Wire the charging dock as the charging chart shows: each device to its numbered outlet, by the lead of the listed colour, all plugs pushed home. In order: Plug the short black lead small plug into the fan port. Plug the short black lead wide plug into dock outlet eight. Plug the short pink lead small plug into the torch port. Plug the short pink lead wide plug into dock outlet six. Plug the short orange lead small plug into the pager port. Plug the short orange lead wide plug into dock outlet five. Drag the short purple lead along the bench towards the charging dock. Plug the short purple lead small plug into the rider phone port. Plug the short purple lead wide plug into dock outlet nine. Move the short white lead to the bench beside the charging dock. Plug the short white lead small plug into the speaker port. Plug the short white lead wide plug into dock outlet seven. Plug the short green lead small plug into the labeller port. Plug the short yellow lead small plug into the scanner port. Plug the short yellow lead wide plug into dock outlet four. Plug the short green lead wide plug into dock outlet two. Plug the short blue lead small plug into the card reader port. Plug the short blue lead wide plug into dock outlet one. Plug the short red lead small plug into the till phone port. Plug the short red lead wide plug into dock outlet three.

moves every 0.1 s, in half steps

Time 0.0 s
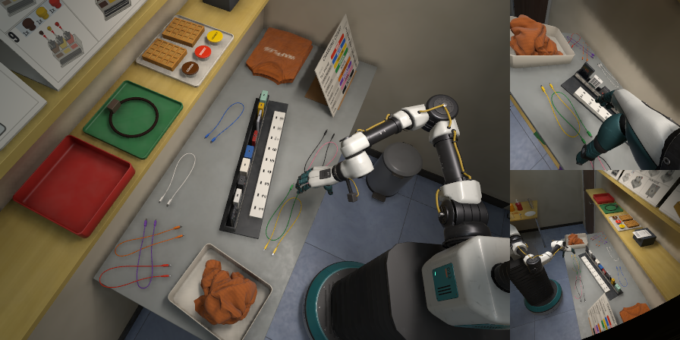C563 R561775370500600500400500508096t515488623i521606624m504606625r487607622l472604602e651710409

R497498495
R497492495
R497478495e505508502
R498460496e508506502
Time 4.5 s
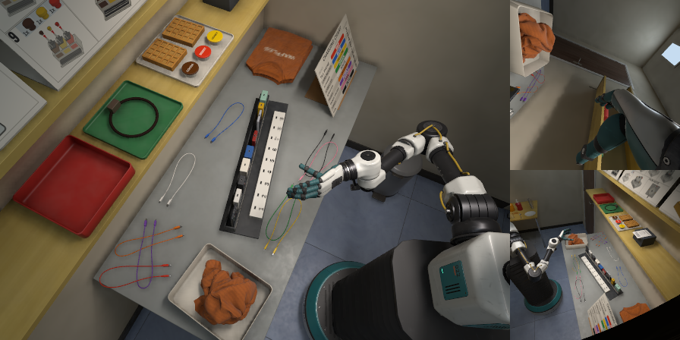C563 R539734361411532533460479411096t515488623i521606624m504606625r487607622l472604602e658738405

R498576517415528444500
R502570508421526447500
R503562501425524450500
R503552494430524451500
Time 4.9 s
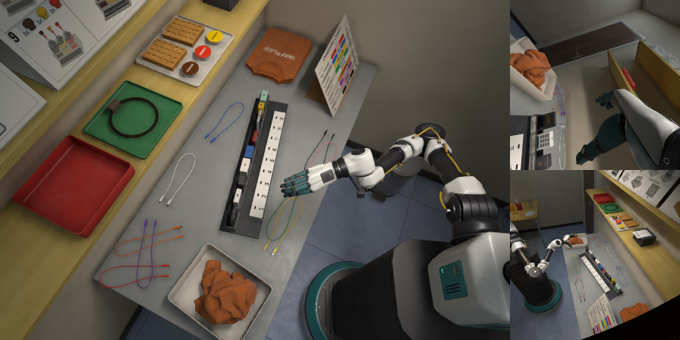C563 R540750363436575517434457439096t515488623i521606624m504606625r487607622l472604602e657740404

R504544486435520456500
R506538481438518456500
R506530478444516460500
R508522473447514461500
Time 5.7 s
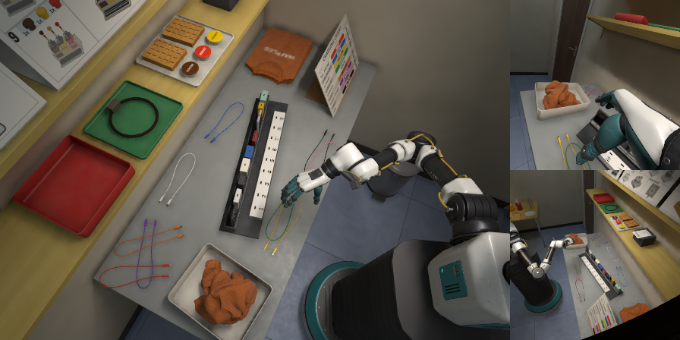C563 R546760352481590460405473484096t515488623i521606624m504606625r487607622l472604602e651748400

R512498468464504472500
R511496469468502474500
R510494472472502474500
R510492472474500478500
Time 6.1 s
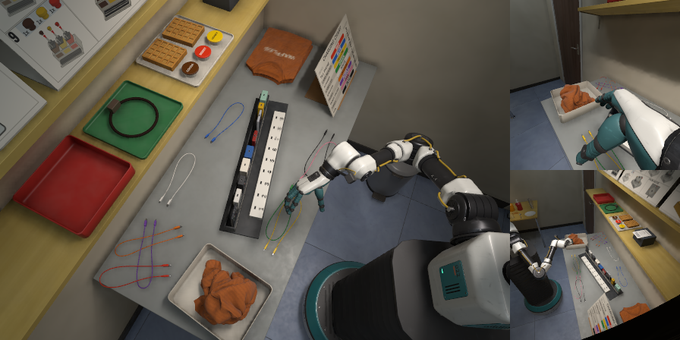C563 R549760346496581441401488490096t515488623i521606624m504606625r487607622l472604602e649749400

R509490475478500480500
R509490479482500484500
R506490481486500487500
R505492484489500488500
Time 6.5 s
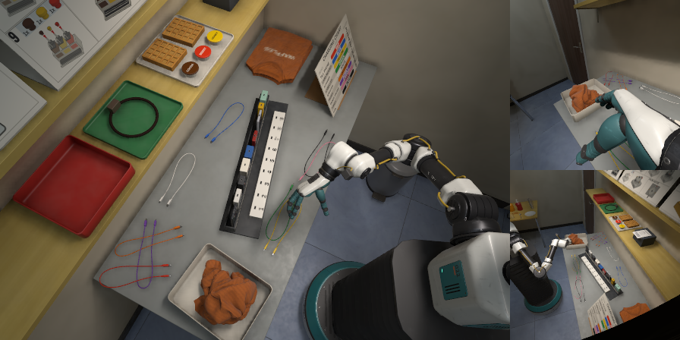C563 R551758342504573432400497491096t515488623i521606624m504606625r487607622l472604602e647749399

R504494486491498491500
hold
R502496495497500499500
hold
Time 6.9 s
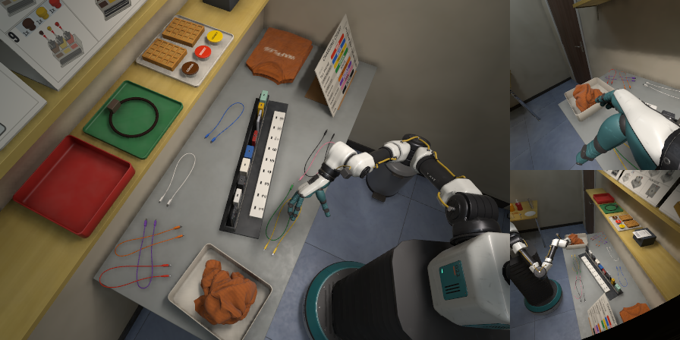C563 R552757341507570429400500490096t515488623i521606624m504606625r487607622l472604602e647750399

hold
hold
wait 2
R497496495
hold
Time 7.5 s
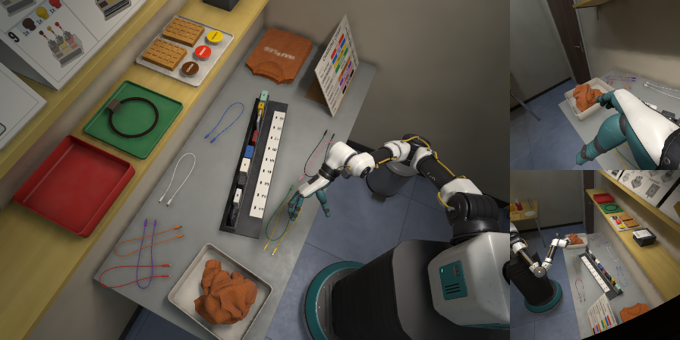C563 R552757340507570429400500491096t515488623i521606624m504606625r487607622l472604602e647750399

hold
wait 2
Ri499500500m500491500r500498500
Ri497500500m500470494r500475500l501490505
Ri495500500m501447474r501445484l504460505
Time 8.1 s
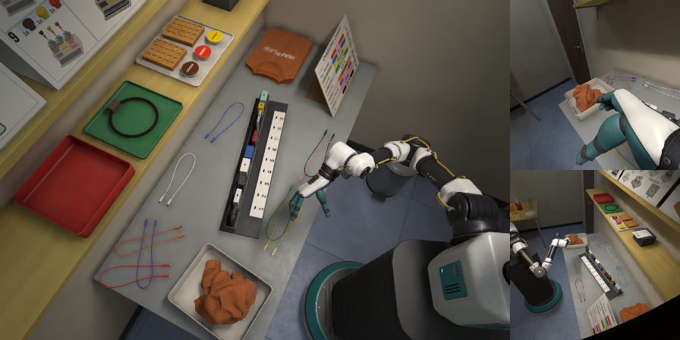C563 R552757340507570429400500491093t515488623i519606624m504586623r487592622l472599605e647750399

Ri495500500m502448453r502440459l507438484
Rm502469456r502460446l506447457
Rm501490474l503474455
Rl500497472
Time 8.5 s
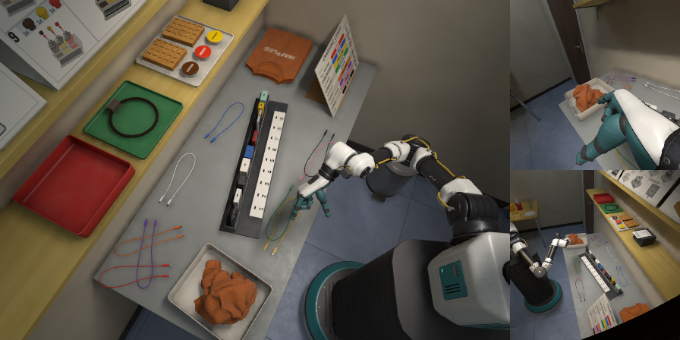C563 R552757340507570429400500491072t515488623i515605624m506544576r490540569l478538566e647750399

Rm500499498r501500495l500500493
Rl501500498
Rl501500498
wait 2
B500499502
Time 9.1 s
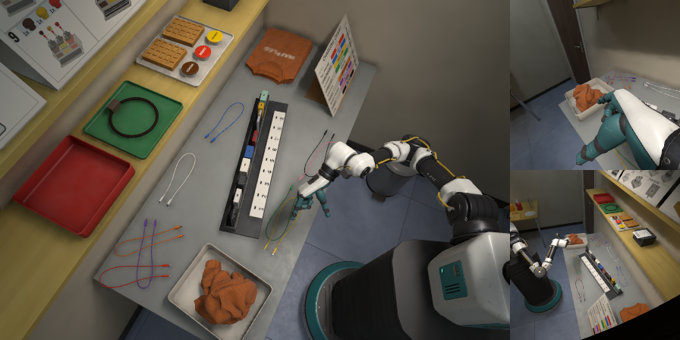C563 R552757340507570429400500490072t515488623i515605624m506543574r491540566l479539560e647750399

B501493509
B501484521
B502474534
B503465545
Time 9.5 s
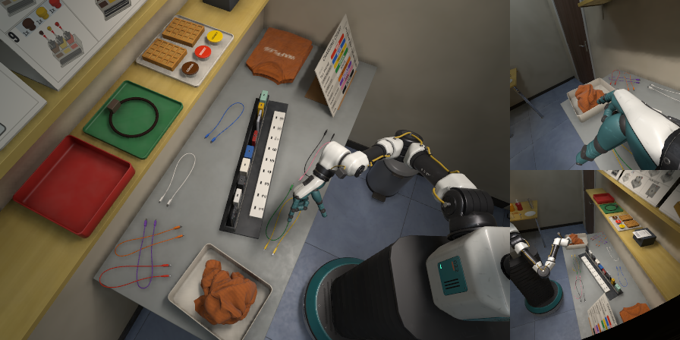C563 R548757340511571430401500484072t515488623i515605624m506543574r491540566l479539560e641749404

B505458553
B506454559
B506451563
B506452563
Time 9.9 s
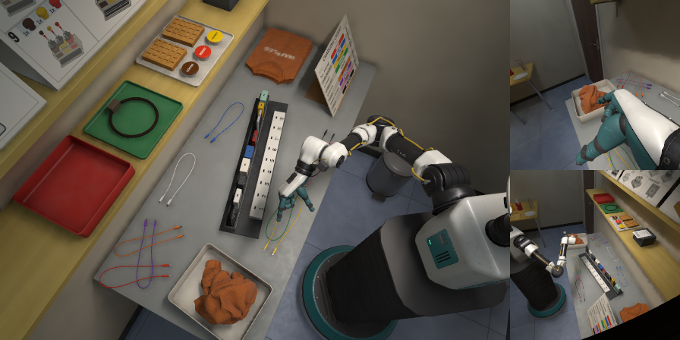C563 R538757342523570433406500467072t515488623i515605624m506543574r491540566l479539560e620750419

R499496490 B506453561
B505458555
B504464547
B502473536
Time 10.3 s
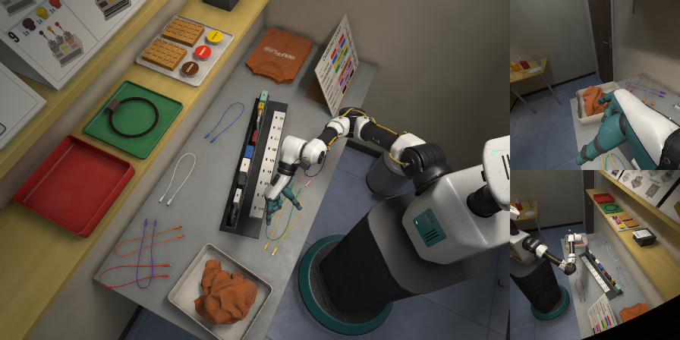C563 R529757341533570437411500453072t515488623i515605624m506543574r491540566l479539560e597751429

B501481525
B501492511
hold
hold
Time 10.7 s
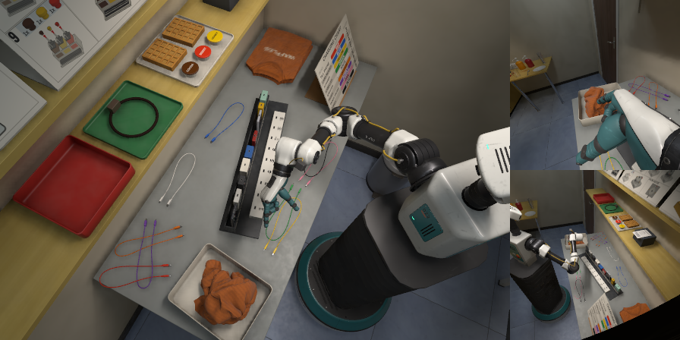C563 R528757339535571438413500451072t515488623i515605624m506543574r491540566l479539560e590751431

hold
hold
hold
R500498500
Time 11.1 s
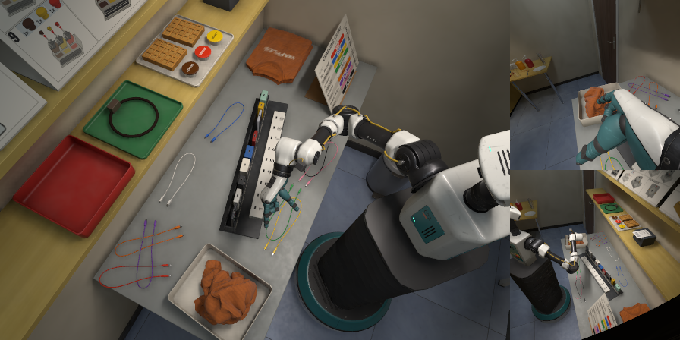C563 R527757340535570438413500451072t515488623i515605624m506543574r491540566l479539560e590750431

hold
hold
hold
hold
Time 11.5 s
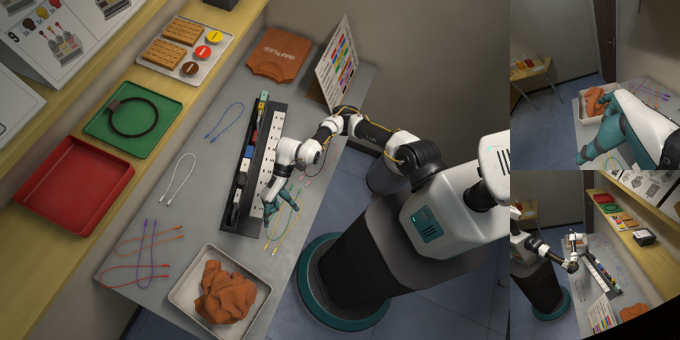C563 R528757339535570438413500451072t515488623i515605624m506543574r491540566l479539560e590750431

hold
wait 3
E496501
E479503
E450507
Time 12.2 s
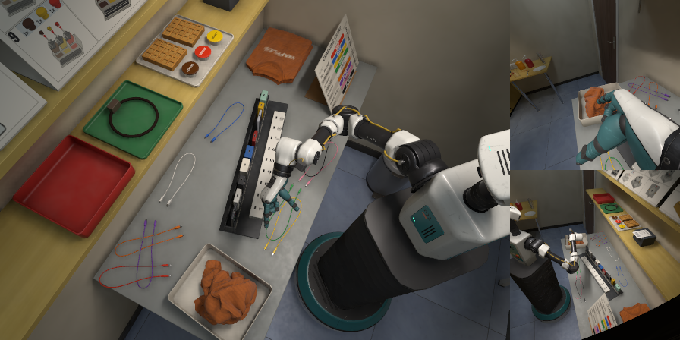C563 R528757339535570438413500451072t515488623i515605624m506543574r491540566l479539560e590750431

E415512
E383517
E362520
E352521
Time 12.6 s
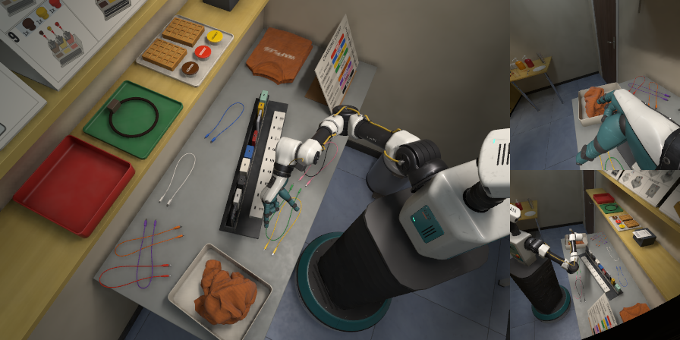C563 R528757339535570438413500451072t515488623i515605624m506543574r491540566l479539560e590750431

E357521
E376518
E407514
E444508
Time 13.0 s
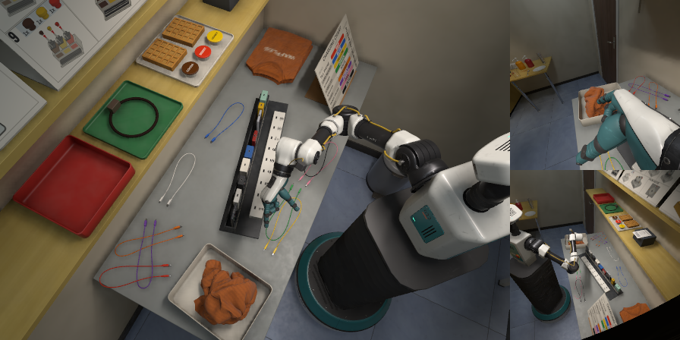C563 R528757339535570438413500451072t515488623i515605624m506543574r491540566l479539560e590750431

hold
hold
hold
hold
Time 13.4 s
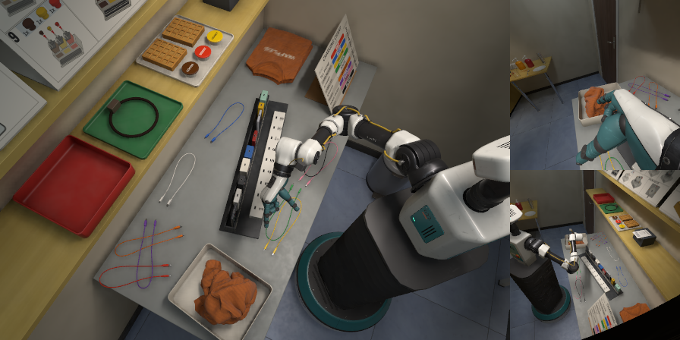C563 R528757339535570438413500451072t515488623i515605624m506543574r491540566l479539560e590750431

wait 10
R503500499503498499500t500501501i500498501
R510516516512488497500t500512502i500483502
R523534537525476494500t500512501
R534546560534462493500t500514501i500487500
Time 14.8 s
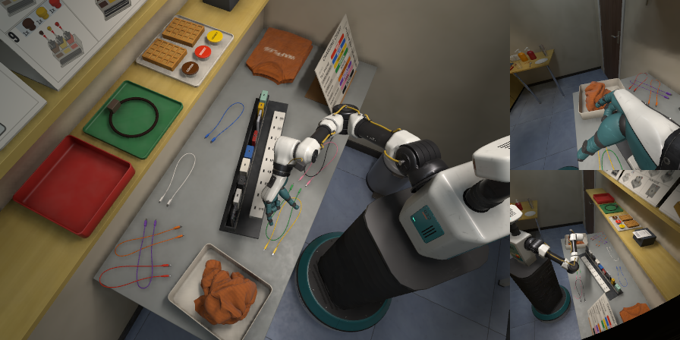C563 R530761343541574447417506445057t515495624i515591626m506543574r491540566l479539560e590749432

R546548574537452495500t500508500i500491499
R552548583537446497500i500489500
R556548589535442496500t500502498i500487500
R558550590530440496500t500508499i500488500
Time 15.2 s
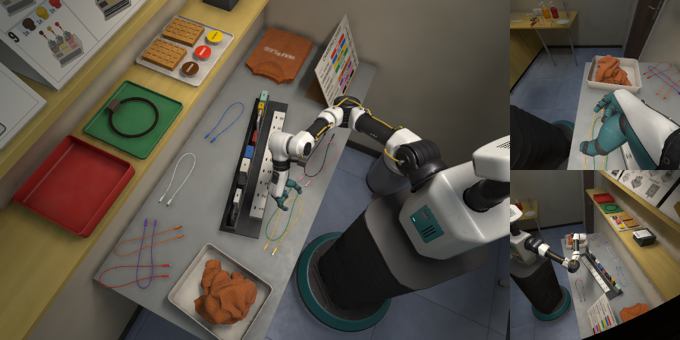C563 R540771361555582483441524423042t515504625i515579625m506543574r491540566l479539560e590742436

R559552593527440495500t500511500i500488500
R561554594521438492500t500511500i500489500
R562554596518438489500t500511500i500495500
R561554594513440486500t500510500i500496500
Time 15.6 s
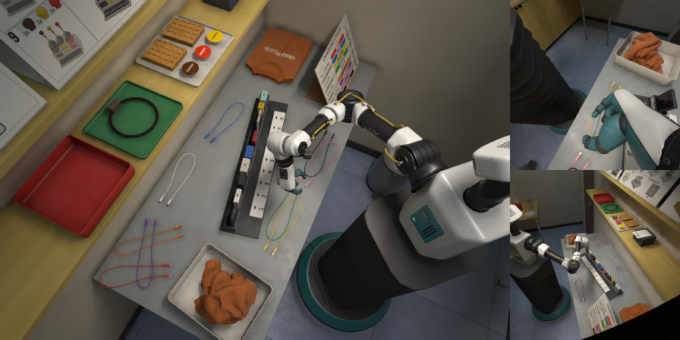C563 R552782381559579519478538410023t515516624i515566626m506543574r491540566l479539560e593738439

R562556596509442484500t500510500
R562556596504444482500t500501500
R562554596500446480500t501510498i502487497m500500499r499500499l500500498
R563556599497446477500t500504500i500499500m500501500r499500500l500500499
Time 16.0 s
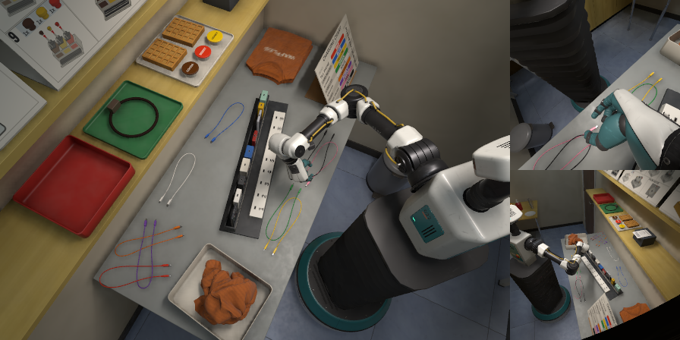C563 R564793402555571544518541411014t515524624i516563625m506543574r490540566l479539560e597735442

R563554599495450478500i499502500
R563556599492452479500t499502500i499501500
R562554601490454478500t499501500i499503500l500500501
R563554599486456478500t500501500
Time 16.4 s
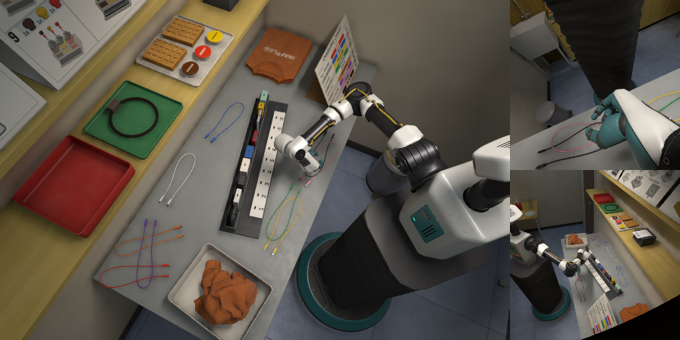C563 R576805422549566557552531420009t515529624i516561625m506544574r490540566l479539559e602735444

R563552599485460480500
R564552602482460481500
R561550598481460483500
R559546593481462485500
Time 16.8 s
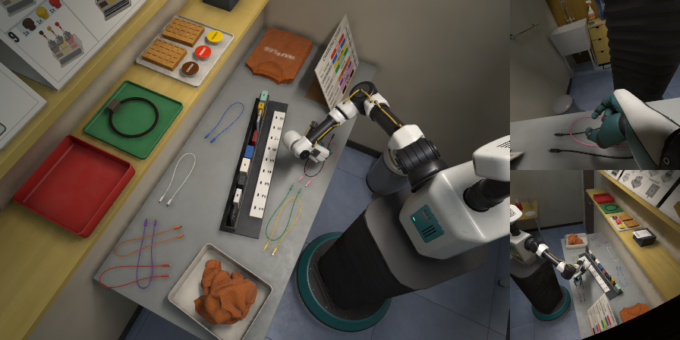C563 R588815443542567562575513435010t515529624i515564625m506544574r490540566l478539560e609736445

R552538583483468488500
R543528570487474490500
R533520553490478493500
R520510529494486495500
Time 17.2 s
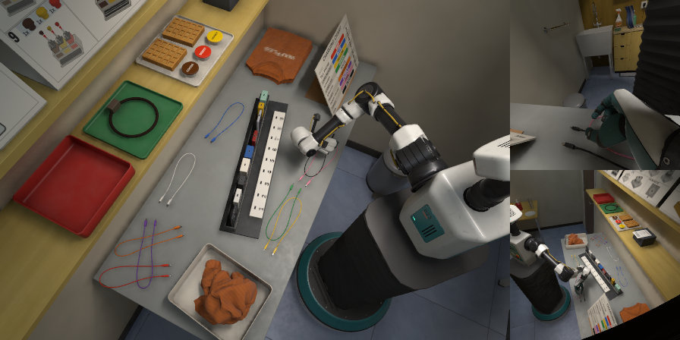C563 R597822458535570562586501450010t515529624i515564625m506544574r490540566l478539560e614737446

R507500510
hold
hold
hold
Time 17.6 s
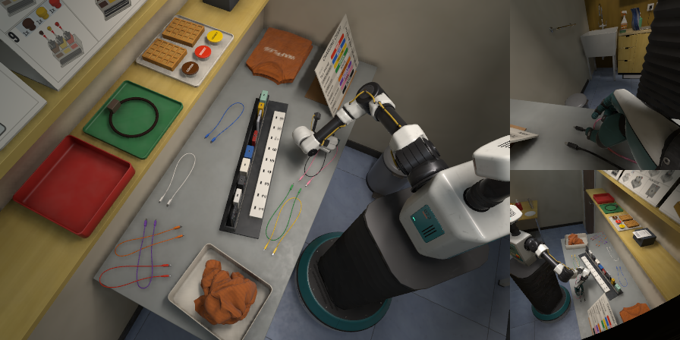C563 R598823459534571562588500452010t515529624i515564625m506544574r490540566l478539560e615737446

hold
hold
R514512513
R526526529
R532536536499502502500
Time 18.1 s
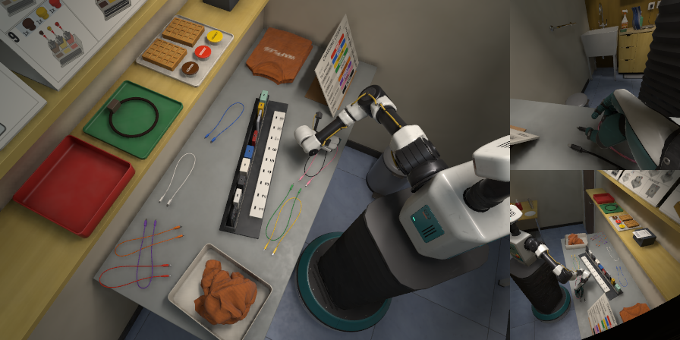C563 R601827463535571562587499451010t515529624i515564625m506544574r490540566l478539560e617740445

R526536534
R519536522
R511532509
R502518501
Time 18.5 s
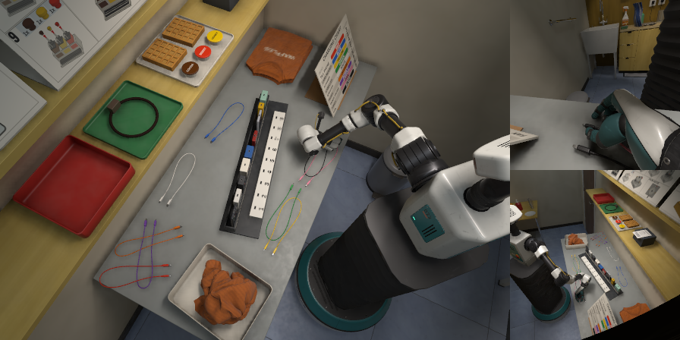C563 R604834468534571561587500451010t515529624i515564625m506544574r490540566l478539560e623749441

hold
Rt499500500
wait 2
R496498500t499504500i500496500
R493498501501502498500
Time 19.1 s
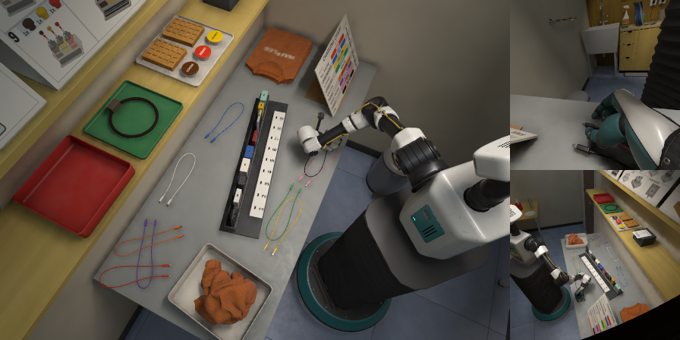C563 R604835468534571561587500451009t516530624i515563625m506544574r490540566l478539560e623751440

R493498501t499504500
Rt499504500i500496500
Ri501496500
Rt499504500
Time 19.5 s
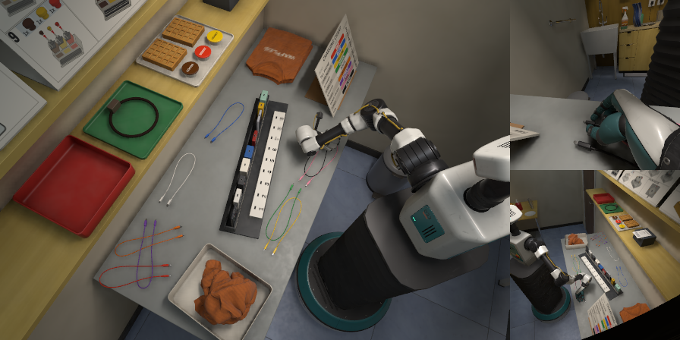C563 R603835468535571561587500450002t516535624i516559625m506544574r490540566l478539560e623752439

Rt499504500i501496500
Rt498505500i500496500
Rt498501500i499499500
Rt498505498i500496498m500500499l501500499
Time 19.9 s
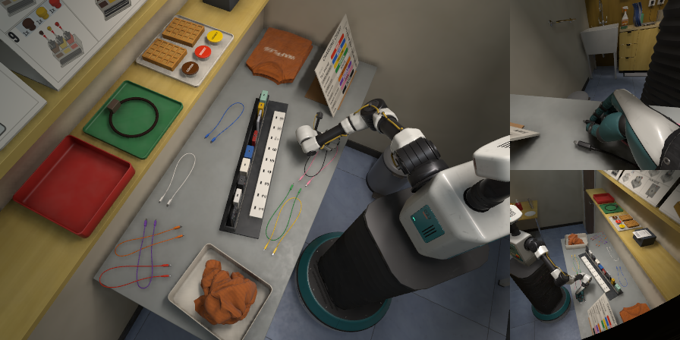C563 R603835468535571561587500450000t517537625i516556626m506544574r490540566l478539560e623752439

Rt499509496i501492496m500500497r500500497l501500497
Rt500512496i502490496
Rm500500497
Rm500500497r500500497l501501497
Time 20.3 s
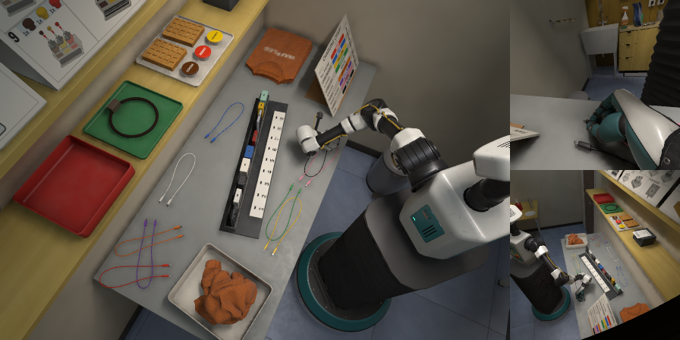C563 R603835468535571561587500450000t517538624i516556625m506544571r490540563l479539557e623752439

Rt499510496m500500497
R489484504500506500500i501490496m500500497r500500497
R471462515499520502500t499508497i501491497m500500497r500501497l500500498
R447450529500530509500t499507498i501493498m500500497l500500498
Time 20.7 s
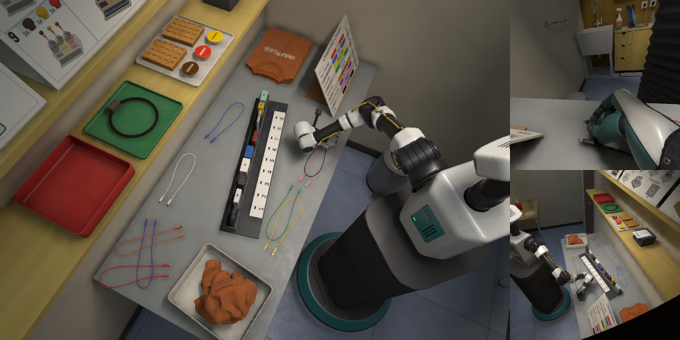C563 R600831470539571558582500443000t516538624i516556625m506544567r490540559l479540554e620750441

R431456537501532522500t500506498i501494498m500500497r500501498l500500498
R422466537501530531500t500504499i501496499r500501499l500501499
R417468533501530536500m500500499r500502500
R418466522499532537500m500500501l500501501
